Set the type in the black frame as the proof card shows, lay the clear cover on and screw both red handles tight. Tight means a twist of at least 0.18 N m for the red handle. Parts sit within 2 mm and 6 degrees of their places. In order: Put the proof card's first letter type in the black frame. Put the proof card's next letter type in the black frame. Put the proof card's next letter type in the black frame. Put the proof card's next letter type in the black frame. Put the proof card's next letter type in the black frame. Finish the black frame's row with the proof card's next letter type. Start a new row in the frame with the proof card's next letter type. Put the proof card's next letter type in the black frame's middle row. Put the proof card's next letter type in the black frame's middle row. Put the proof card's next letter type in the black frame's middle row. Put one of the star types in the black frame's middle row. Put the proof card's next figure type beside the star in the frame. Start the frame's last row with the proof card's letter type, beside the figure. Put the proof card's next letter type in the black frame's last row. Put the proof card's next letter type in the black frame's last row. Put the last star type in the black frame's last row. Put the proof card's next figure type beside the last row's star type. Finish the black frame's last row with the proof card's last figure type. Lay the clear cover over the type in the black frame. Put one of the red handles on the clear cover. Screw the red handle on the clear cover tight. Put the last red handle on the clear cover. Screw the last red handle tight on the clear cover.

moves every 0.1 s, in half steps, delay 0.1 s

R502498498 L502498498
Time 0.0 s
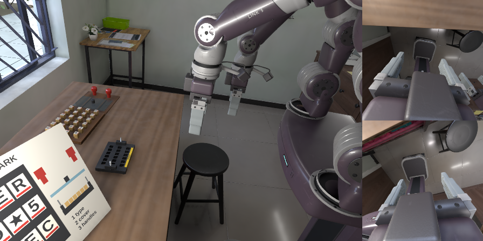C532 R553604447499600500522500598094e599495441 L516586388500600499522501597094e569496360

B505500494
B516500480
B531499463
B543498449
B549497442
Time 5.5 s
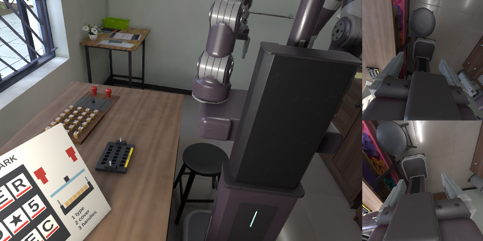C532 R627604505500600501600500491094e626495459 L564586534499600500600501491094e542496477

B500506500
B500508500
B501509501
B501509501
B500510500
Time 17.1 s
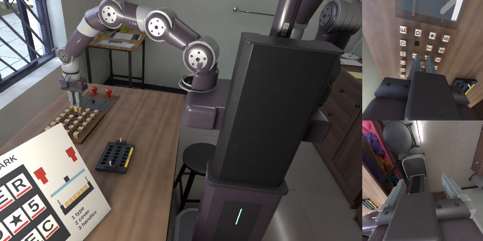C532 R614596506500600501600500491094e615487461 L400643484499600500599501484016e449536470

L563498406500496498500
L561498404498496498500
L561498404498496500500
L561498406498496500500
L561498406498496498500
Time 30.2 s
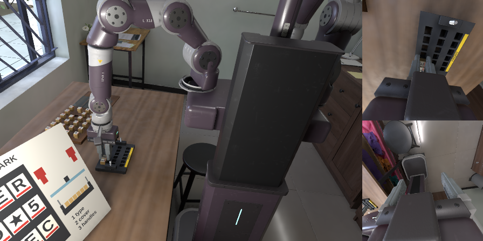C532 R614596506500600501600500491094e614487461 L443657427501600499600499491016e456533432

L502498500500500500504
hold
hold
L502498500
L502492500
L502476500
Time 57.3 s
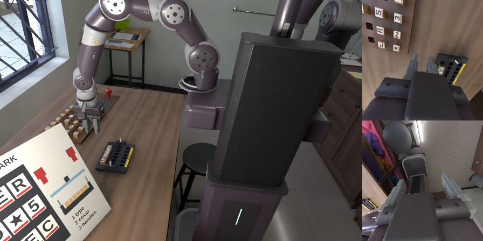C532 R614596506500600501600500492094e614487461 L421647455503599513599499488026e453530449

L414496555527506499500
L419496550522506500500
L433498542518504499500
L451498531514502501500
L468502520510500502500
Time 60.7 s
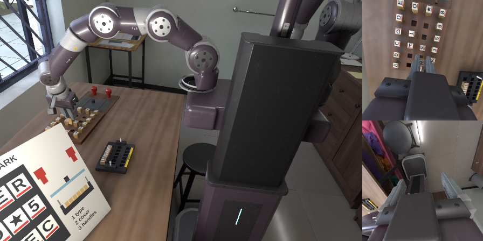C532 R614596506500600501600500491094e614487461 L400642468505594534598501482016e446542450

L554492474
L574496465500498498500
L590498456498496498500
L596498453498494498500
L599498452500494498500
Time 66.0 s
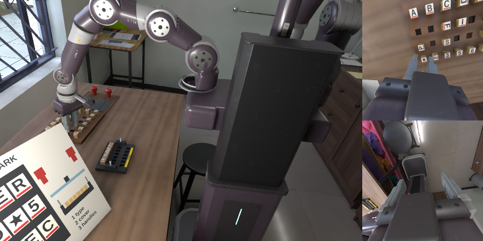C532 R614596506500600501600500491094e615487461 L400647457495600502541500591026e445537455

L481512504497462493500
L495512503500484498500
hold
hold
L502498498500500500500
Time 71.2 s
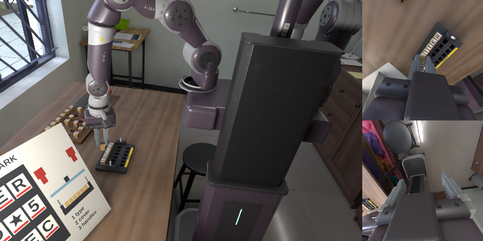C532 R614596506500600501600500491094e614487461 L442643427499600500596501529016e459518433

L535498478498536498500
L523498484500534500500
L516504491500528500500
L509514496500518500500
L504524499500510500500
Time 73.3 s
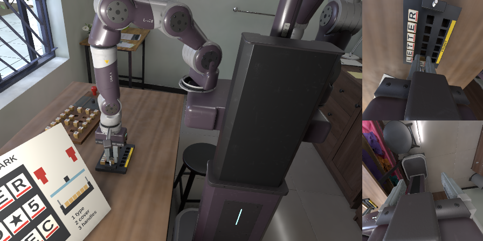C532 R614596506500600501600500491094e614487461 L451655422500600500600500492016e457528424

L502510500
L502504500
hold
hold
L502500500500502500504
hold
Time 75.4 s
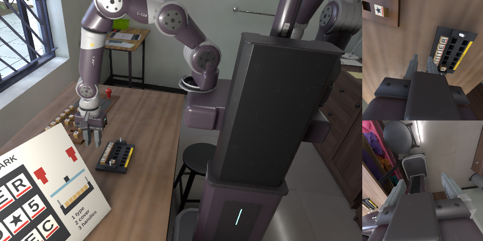C532 R614596506500600501600500491094e614487461 L426648435498600499599502489026e451527441

L406498555501504506500
L406498557503504505500
L404498557503504505500
L406498555501504506500
L408498554501504506500
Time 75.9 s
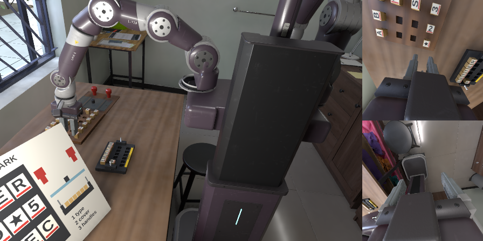C532 R614596506500600501600500491094e615487461 L399647450495600500599505485026e445538452

L415498549501504506500
L429498541
L445498530501502504500
L463500522501502504500
L479502512
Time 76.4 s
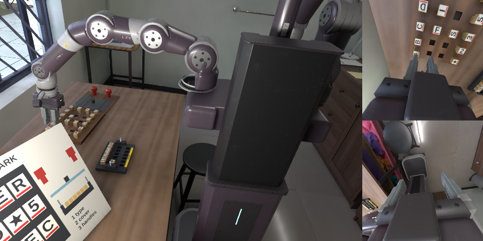C532 R614596506500600501600500491094e615487461 L381647461492600499598507483026e442550457

L491508504
L498510502
L502508500
hold
L502500498
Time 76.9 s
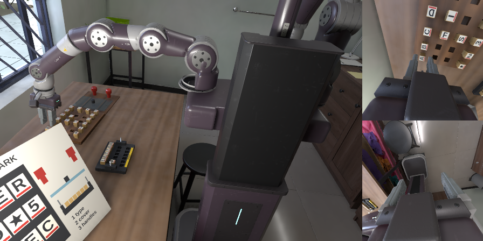C532 R614596506500600501600500491094e615487461 L378650462491600500598509483026e441555458

L502500498
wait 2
L502498500
hold
L502502500
L502512502502500500500
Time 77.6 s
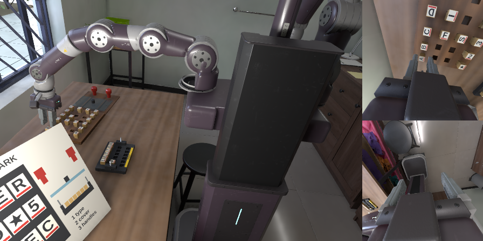C532 R614596506500600501600500491094e615487461 L378650462491600500598509483026e441556458

L502520502
L500522500
L500518498
L502510498
L504504501
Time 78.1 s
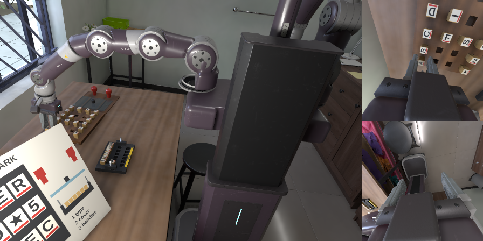C532 R614596506500600501600500491094e615487461 L377655462491600501598509483026e441561458

hold
L502498500500500500488
hold
hold
hold
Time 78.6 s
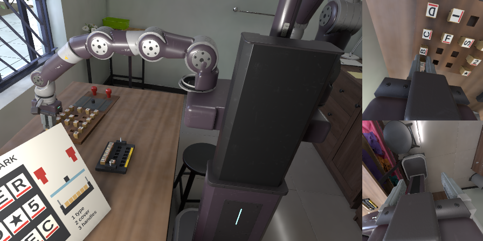C532 R614596506500600501600500491094e615487461 L378656462491600501598509483016e441561458

L502488500
L502472500
L502456498500500500497
L502440498
L513442494
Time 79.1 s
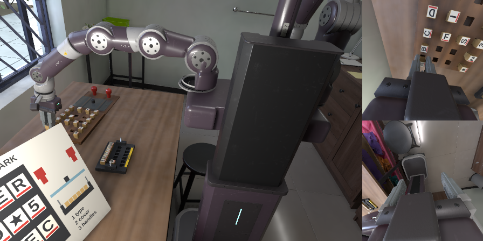C532 R614596506500600501600500491094e615487461 L378651462491600501598509483016e441556458

L527462487
L547480476
L570492464500500498500
L586496455501498496500
L593496452499496496500
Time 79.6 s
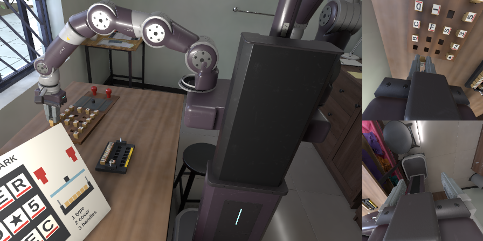C532 R614596506500600501600500491094e615487461 L390643456491600501598509483016e446536453

L597498451499496496500
L597498451499496496500
L596498453499496494500
L596498453497496493500
L597500451497496493500
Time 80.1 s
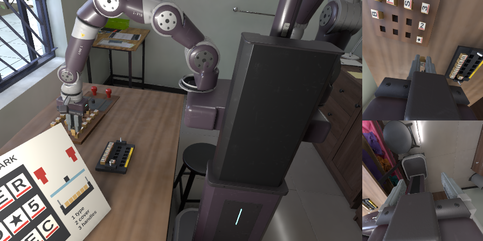C532 R614596506500600501600500491094e614487461 L416642444494600501599506487016e453524445

L597500451499496496500
L594498453499496496500
L594498453499496494500
L586500457
L572500465499498496500
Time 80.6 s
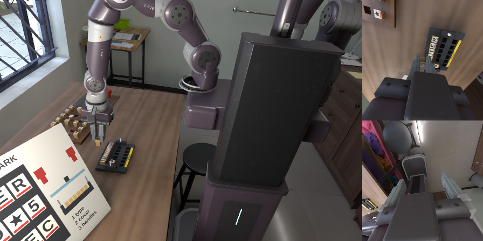C532 R614596506500600501600500491094e614487461 L441642431498600500599502490016e460518435

L554502474
L534510484
L516520491
L505530497
L500528500500498500500
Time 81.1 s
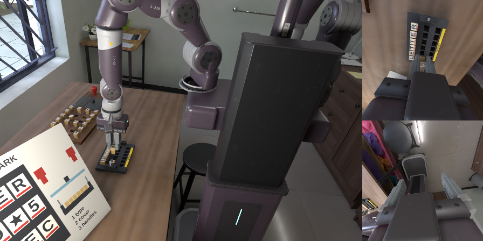C532 R614596506500600501600500491094e614487461 L451645427499600500600501491016e462520430

L500518500
L502508500
hold
hold
L502500500
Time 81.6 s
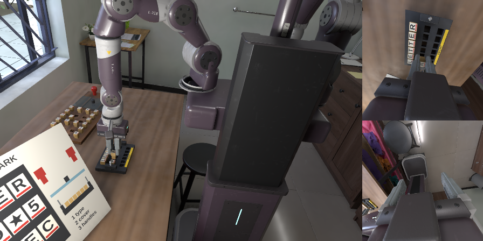C532 R614596506500600501600500491094e614487461 L451650426500600500600500491016e460524430

L502500500
hold
hold
hold
L502502500498500500500
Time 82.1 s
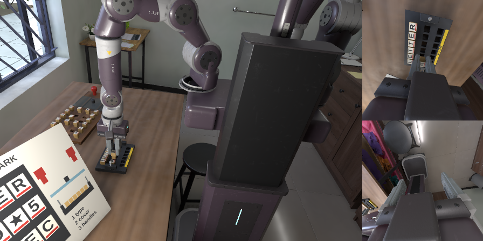C532 R614596506500600501600500491094e614487461 L451650426500600500600500491016e460524430

L500506502
L502510502
L502514500
L502518500
L502520500
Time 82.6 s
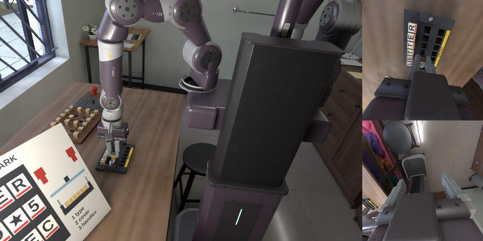C532 R614596506500600501600500491094e614487461 L451654427500600499600500491016e462529431

L502520500
L502514500
hold
hold
hold
L502498500500500500504
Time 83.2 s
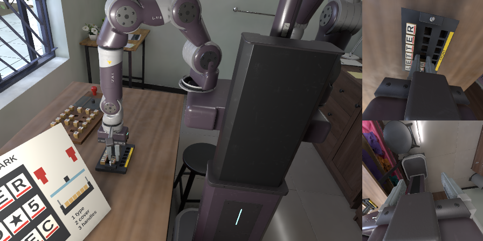C532 R614596506500600501600500491094e614487461 L451657427500600499600500491016e462532431

hold
hold
hold
L502490500
L502476500
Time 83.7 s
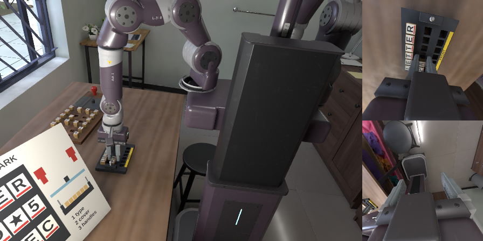C532 R614596506500600501600500491094e614487461 L451657427500600499600500491020e462531431

L500462500
L502456502
L494462509500500500506
L482480519
L467494536500502498500
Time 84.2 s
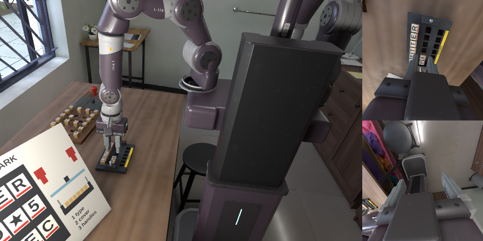C532 R614596506500600501600500491094e614487461 L450648428499600499600500491026e463523432

L449498553
L440500568500502500500
L435500573
L433498575502504500500
L431498574
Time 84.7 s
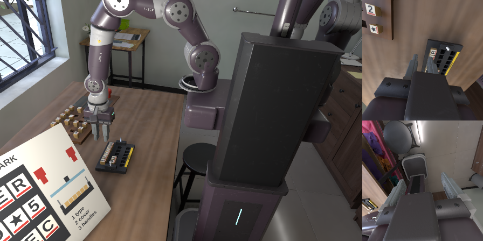C532 R614596506500600501600500491094e614487461 L432648446501600498599499489026e456526448

L431498574502504502500
L430498576502504502500
L430498576502504500500
L431498574502504500500
L431498574504504503500
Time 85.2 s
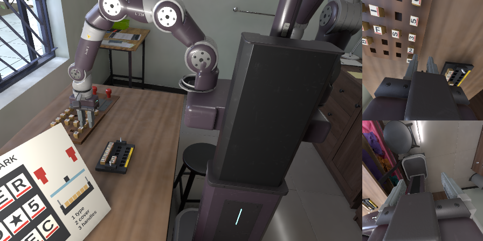C532 R614596506500600501600500491094e614487461 L415648464501600498599499486026e452531459

L431500574504504503500
L434498571
L439498566502502500500
L449500555502502500500
L464500540502502502500
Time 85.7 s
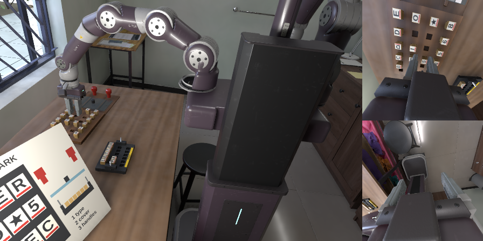C532 R614596506500600501600500491094e615487461 L395648484501600499599499483026e446546471

L477502524
L490508510
L498510502
L500506500
L500504500
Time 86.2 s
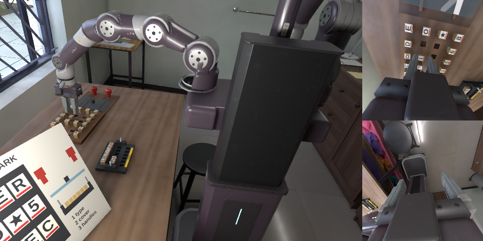C532 R614596506500600501600500491094e615487461 L392650487500600499598500483026e445551473

L502502498
L502500498
hold
hold
hold
L500506500
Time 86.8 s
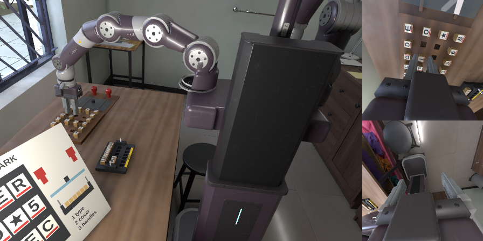C532 R614596506500600501600500491094e615487461 L392650487500600500598500483026e445552473

L498516500
L500520498
L502518498
L502514498
L502506500
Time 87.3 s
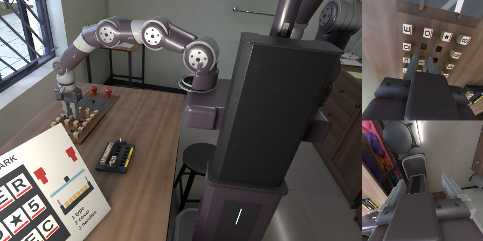C532 R614596506500600501600500491094e615487461 L392655487500600500598500483026e445556473

hold
L502500498500500500488
hold
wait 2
L502496498
L502482498500500500497
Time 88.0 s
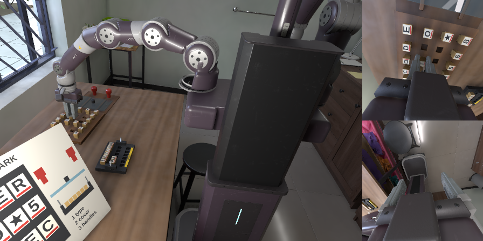C532 R614596506500600501600500491094e614487461 L392656487500600500598500483016e445557473

L502464500
L502446500
L505438497
L512452488
L520474479
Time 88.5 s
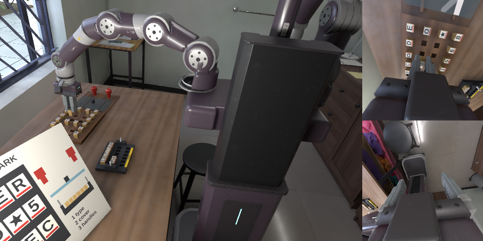C532 R614596506500600501600500491094e615487461 L392646487500600500598500483016e446548472

L537488464
L552494449500498500500
L567496435500496500500
L575496429
L577498425498498498500
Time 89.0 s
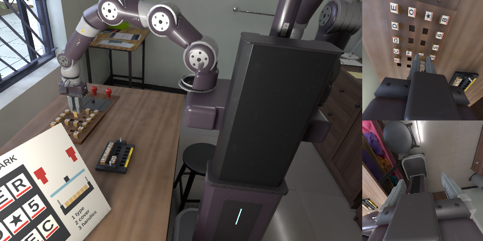C532 R614596506500600501600500491094e615487461 L405642474499600500599501484016e451532464

L579498426498496498500
L579498426
L580498424500496500500
L580498424
L579498426498496498500
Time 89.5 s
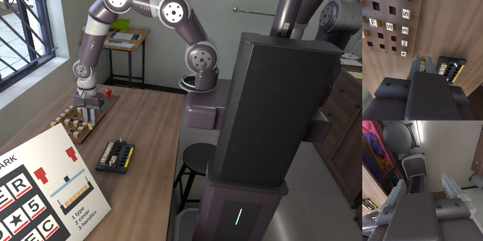C532 R614596506500600501600500491094e614487461 L427642454499600501599501487016e458522452

L577498427498496498500
L575498429
L567500437498498500500
L557500446498496498500
L542506459
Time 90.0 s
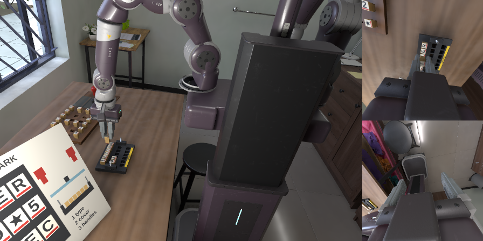C532 R614596506500600501600500491094e614487461 L445642438499600501599501490016e463519441

L530514473
L517526485
L507532493
L502524498
L502514500
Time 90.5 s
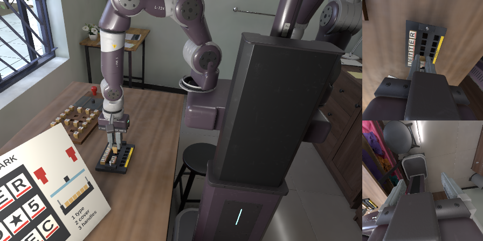C532 R614596506500600501600500491094e614487461 L451648431501600500600499491016e463523434

hold
L502502500
hold
L502498500
hold
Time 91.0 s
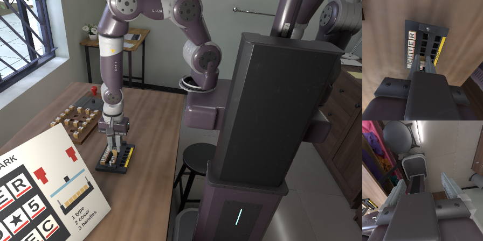C532 R614596506500600501600500491094e614487461 L451650431501600500600499491016e462525434

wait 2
L502502502500498502500
L502504502
L502508500
L502510500
L502514500
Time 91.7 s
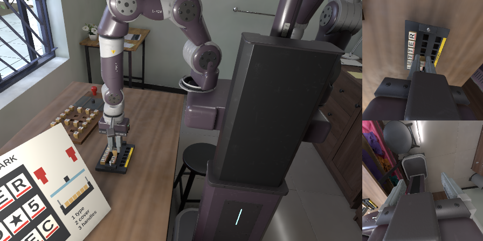C532 R614596506500600501600500491094e614487461 L451651431500600500600500492016e462526434

L502518500
L502520500
L502518500
L502510500
hold
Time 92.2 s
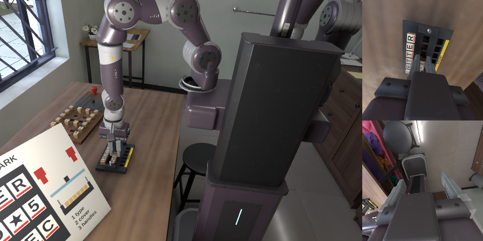C532 R614596506500600501600500491094e614487461 L451657431500600500600500492016e460531434

hold
hold
L502498500500500500504
hold
hold
hold
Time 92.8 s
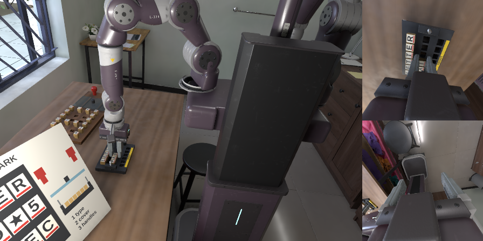C532 R614596506500600501600500491094e614487461 L451657431500600500600500492020e461531434

L502490500
L502476500
L502462500
L500456502
L495464507500500500506
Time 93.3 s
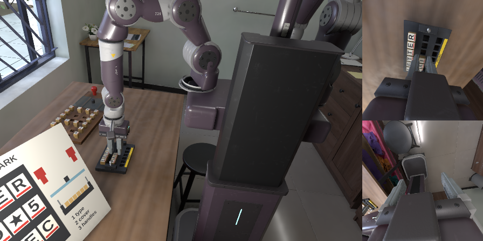C532 R614596506500600501600500491094e614487461 L451651431500600500600500492020e463525435

L487480514
L474492528500500500500
L457498545500502502500
L442500560502502502500
L434498571502502502500
